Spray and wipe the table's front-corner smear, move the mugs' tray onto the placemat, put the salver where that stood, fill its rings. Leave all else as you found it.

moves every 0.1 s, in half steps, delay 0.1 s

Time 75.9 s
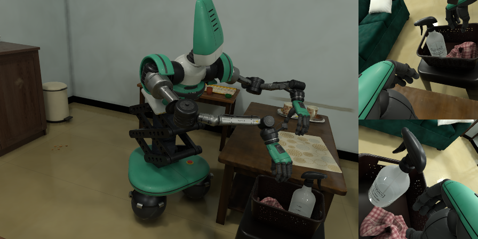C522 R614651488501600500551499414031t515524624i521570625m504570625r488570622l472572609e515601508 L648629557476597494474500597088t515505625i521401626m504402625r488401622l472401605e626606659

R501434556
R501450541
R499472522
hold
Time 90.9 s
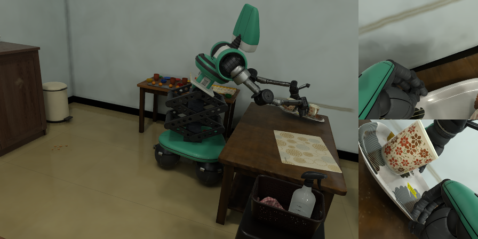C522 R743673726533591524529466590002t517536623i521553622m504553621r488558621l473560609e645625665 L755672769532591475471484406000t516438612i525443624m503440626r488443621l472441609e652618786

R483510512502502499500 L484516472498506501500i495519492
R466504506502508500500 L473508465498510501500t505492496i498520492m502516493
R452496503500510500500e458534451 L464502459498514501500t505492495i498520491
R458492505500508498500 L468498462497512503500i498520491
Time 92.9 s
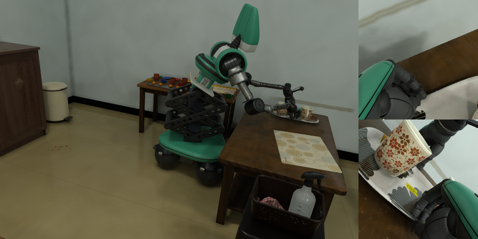C522 R725679721536591518542467585001t516538622i521554622m504554622r488558621l473560609e627637649 L744676763529592472458486411000t512446618i521447625m505441627r488442621l472443609e643628793

R452492495500512500500 L467502468500514502500t507479487
R462494497500510500500 L472502471500514502500m500516492
R473494500500508500500t502520491i499492496m500498499 L479502477498510501500t507480488i498518491m500515492r500503499
R489490504t500505498i500498499m500499500 L485498478t505492496i499510495m500510495r500501499l500498500
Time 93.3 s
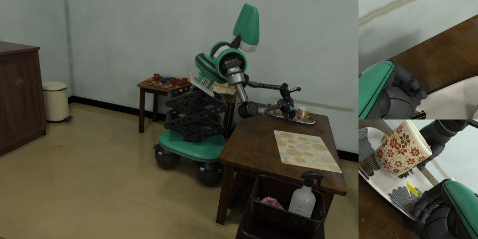C522 R716679718538591514549467581001t516538622i521554622m504554622r488558621l473560609e617641645 L738676758526592470451486414000t512446618i522447625m505441627r488442621l472444609e639631796

R497490505t500499500i500501500m500501500r500501500l500501500 L488496481t503508503i499501499m499504497r499500500l500496500
R499490504i501503501m500503501r500502500l500502500 L493496486t503524506i500490501m499494499r500494500l500491500
R496490499i500503501m500502500 L497496493t502518506i500496501m500501498r500500501l500496500
R496490493t501504498i500502500m500502500r500502500l500502500 L500494500t502520504i500492500m500497498r500495500l500493500
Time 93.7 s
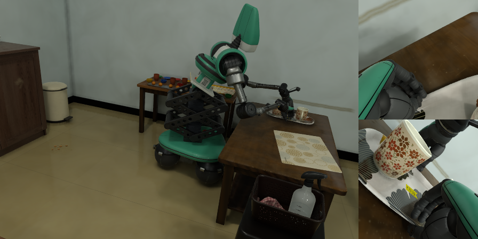C522 R713678718538592513551467579008t515531624i521554622m504555622r488559621l473561609e615642645 L736675756525592469448485416000t513452620i521444625m504439627r487439621l472440609e638632796

R494492490t500500499i500505501m500505501r500505500l500505500 L503492507t500507501i500497500m500501498r500499500l500498500
R494492492t499493500i500510502m500510502r500509500l500509500 L504494509t500509500i499492500m500494498r500492500l500493500
R496490493t499492501i500510503m500510503l500508500 L504492509i500493500m500494500r500494500l500494500
R497482495i500507502m500507502 L503482505t500505500i500495500
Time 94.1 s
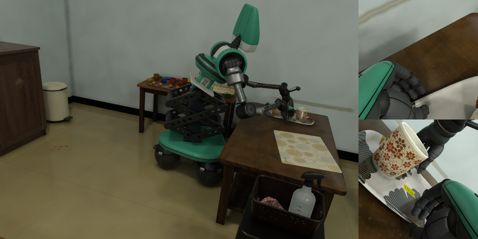C522 R712676717538591514551467579015t516531623i521560623m504561623r488564621l473566609e614641643 L737675757525592468448485416019t515470624i521436625m504436624r488435622l473434609e639631796

R499470498501500502500t500497501i500504501m500504501 L501470502500500502500m500498501
R502454500505496505500 L502460500500502510500
R504442501507492512500 L504456501502502519500e532470493
R506436501512486519500i500501500 L505456503502504527500
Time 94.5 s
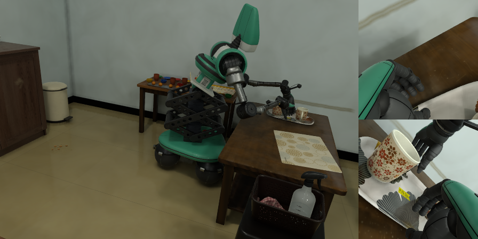C522 R712670716536592515551467579029t515524624i521568625m504568625r488569621l473571609e615640641 L737669757521592468448483416029t515475624i521431625m504431625r487430622l473429609e640630796

R506438499515484522500 L507460504502504533500
R506448499514486520500 L507462504502504535500
R504464501509490514500 L506462501502506535500
R501480502 L504468501501506529500
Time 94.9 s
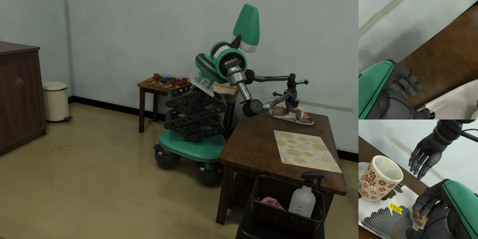C522 R713658717521594527547466581029t515524624i521569625m504569625r488569621l473571609e624635640 L738661758498595469450472418029t515475624i521431625m504431625r487430622l473429609e650620791

L501478502502502519500
L500488502500500508500
hold
hold
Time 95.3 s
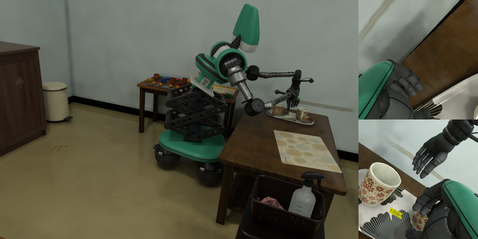C522 R713655717517594529547466582029t515524624i521569625m504569625r488569621l473571609e625634640 L738656758483594470453465419029t515475624i521431625m504431625r487430622l473429609e655611786

R501522494502502500500 L501520494502502500500
R505546489 L501544488
R506572493 L500570490
R502586499 L501586496500500498500
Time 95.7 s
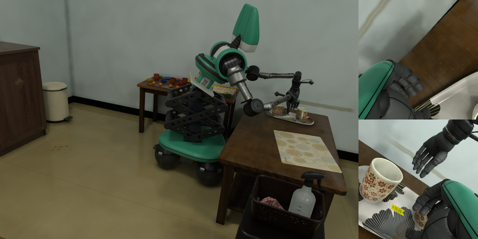C522 R713660716517594530548466581029t515524624i521569625m504569625r488569621l473571609e624635640 L738660757482594470452465419029t515475624i521431625m504431625r487430622l473429609e655612784

R498576501 L500576500
R498554500 L498552500
R500534500 L500532502
R500522500 L500522500
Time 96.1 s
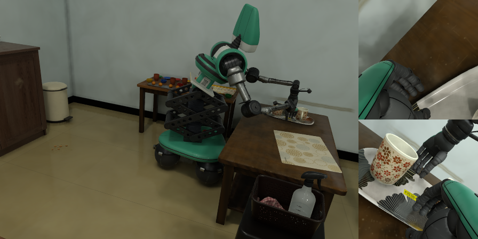C522 R714676716517594530548466581029t515524624i521569625m504569625r488569621l473571609e622638643 L738676756482594471452466419029t515475624i521431625m504431625r487430622l473429609e654615781

R498510500 L500510500
Rt499500500
R500508500 Li500498501
Li500497501
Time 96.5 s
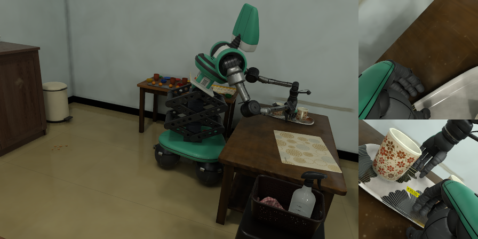C522 R714678716518594530547465581028t515526624i521569625m504569625r488569621l473571609e621638644 L738678757483594471452466419028t515475624i521433625m504432625r487430622l473429609e654615780

Rt500501501i500497500m500498501r500498500l500498500 Lt500497500i500500501m500502500r500503500l500503500
R501502504t500502500m500499500 L495504495t501495499i500501500m500501500
R504498507t501510498i500494498m500497499r500496500l500495500 L494502490t501487497i500505499m500503499r500505500l500505500
R506498510t502521494i500488497m500494498 L494500490t502477493i500510497m500506498
R506498510t502522492i500488496m500494498r500495500l500495500 L494500490t502477492i500511497m500506498r500504500l500504500
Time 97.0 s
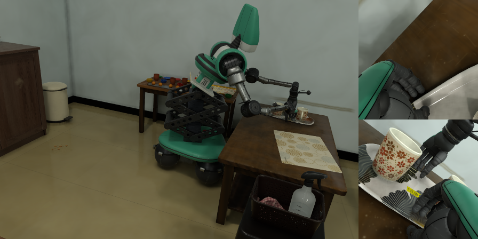C522 R714678716517594529548466581021t515530624i521565625m504567625r488567621l472569609e622638645 L738678756483594471452466419020t515470623i521436625m504433625r487434622l473432609e653615780

R504496509t503526489i499487496m500493498 L494498492t503476489i499513496m500508498r500503500l500503500
R504492509t503526486i499488495m500494498 L493498488t503481490i499516494m500507498r500503500l500503500
R506494512 L493498486t502484491i499518492m501508497r501507498
R505494514502500500500t504529485i500486495m500495499r500496500l500496500 L491500484t502484491i499522491m501511496r501508497l500503500
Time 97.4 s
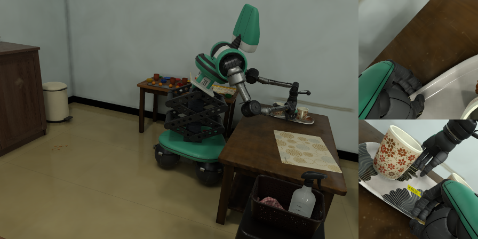C522 R715679717517594529548466581003t516539621i520556623m504559622r488562621l472564609e623638646 L737679755483594471452466419000t517452618i521438624m504437624r487436622l473436609e653616780

R504494511m500495499 L493500486t502484492i499523491m501513496l500502500
R502494509t504531484r500496500 L494500488
R500494508t504532483i499489496m500498500 Ll500502500
Rl500499500 Lt502483491m500511495
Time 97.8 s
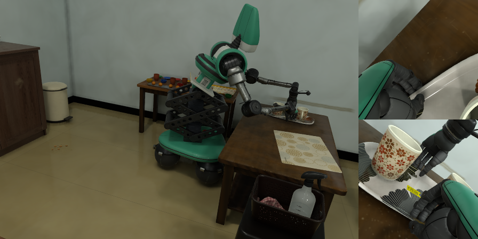C522 R715679718517594530548466581002t516537622i521554622m504556622r488559621l472560609e623638646 L737679755483594471452467419000t517452618i522438624m504438624r488437622l473437609e653616780

hold
Rt504533482m500498499 Ll500502500
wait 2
R502486509 L497494485
R502478509 L497486485t502483491l501502499
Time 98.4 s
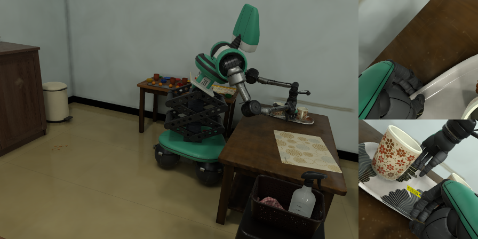C522 R715679718517594530548466581002t516538622i521554623m504555623r488557621l472559609e623638646 L737679755483594471452467419000t517452619i522439624m504438625r488437622l473439609e653616780

R503468507 L495472486
R500460508 L495460486
R500454508t505533482 L497456487
R502456509 L497458487t501484491i497523490m500512494l500500501e507486506
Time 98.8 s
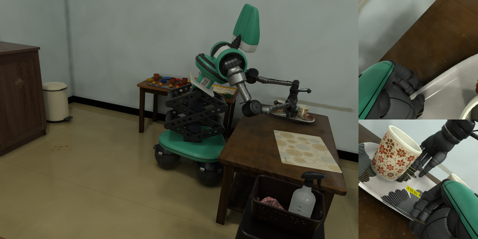C522 R715673717517594530548466581002t516537622i521554623m504555622r488557621l472559609e623638645 L737673755483594471452467419000t517452619i523438625m504438625r488437622l473439609e653616781

R502470509 L497472487e505490503
hold
Ri499490495 Lt503485492l502502499
hold
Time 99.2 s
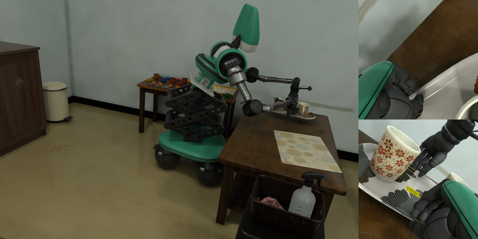C522 R715669717517594530548466581002t516537622i521553623m504555622r488557621l472559609e624637644 L737670755483594471452467419000t515451618i516438624m503438625r487437622l472439610e654615783

hold
Ll501500500 B500496494
B499488482
Ri499490496 L495492485500500500500 B499479469
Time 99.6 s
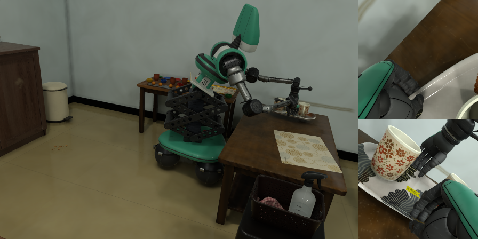C522 R715669715517594529549466580002t516538622i521554622m504555622r488557621l472559609e624637643 L737670752482594471451466420000t515452618i516438624m503438624r487437622l472439609e654615782

B498470458
B498464448
B497458439
Lt503486493i504524490m502513494l500501500 B496454432
